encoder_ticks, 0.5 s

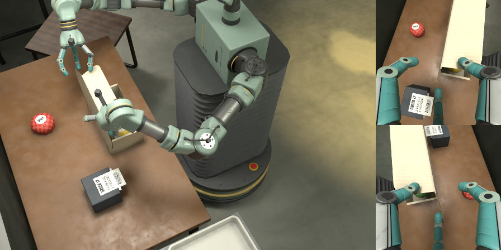R joints 89 33 -56 75 -115 111 -131, 607 -133 249, 14 59 -80, 78 -56 -27, 88, tips 0 -50 147, 46 26 147, -46 26 147. L joints 90 34 -58 76 -112 107 -129, 605 133 251, 16 -59 -79, -78 -56 26, 89, tips 0 52 147, 45 -27 147, -46 -27 146. Torso joints 264. Base. Camera 739 1068 1553, -25 -50 -83, -89 45 0
3055,2424,1416,2897,736,3307,556,88,0,-50,147,46,26,147,-46,26,147,3070,2440,1385,2916,771,3270,581,89,0,52,147,45,-27,147,-46,-27,146,264,0,0,2048

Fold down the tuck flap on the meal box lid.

3075,2412,1372,2898,732,3286,386,90,0,-53,147,46,27,147,-46,27,147,3086,2420,1353,2912,748,3268,403,90,0,53,147,46,-27,147,-46,-27,146,266,0,0,2048
